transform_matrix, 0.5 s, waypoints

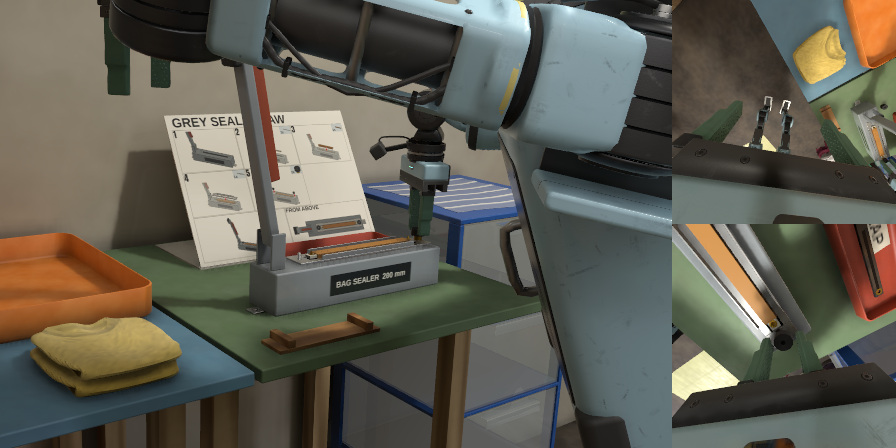R 209 -593 102, 1 0 -100, 42 -91 1, 33. L 496 20 379, 0 0 -100, 0 -100 0, 110. Base. Camera 177 868 441, 12 -97 -23, -99 -13 4
right matrix: 0.909 0.416 0.013 0.209 0.416 -0.910 -0.004 -0.593 0.010 0.009 -1.000 0.102; gripper: 0.033
left matrix: 1.000 0.000 0.000 0.496 0.000 -1.000 0.001 0.020 0.000 -0.001 -1.000 0.379; gripper: 0.110
base: 0.000 0.000 0.000

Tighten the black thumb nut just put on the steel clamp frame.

right matrix: -0.027 1.000 0.013 0.209 1.000 0.027 0.000 -0.593 0.000 0.013 -1.000 0.101
left matrix: 1.000 0.000 0.000 0.496 0.000 -1.000 0.001 0.020 0.000 -0.001 -1.000 0.380
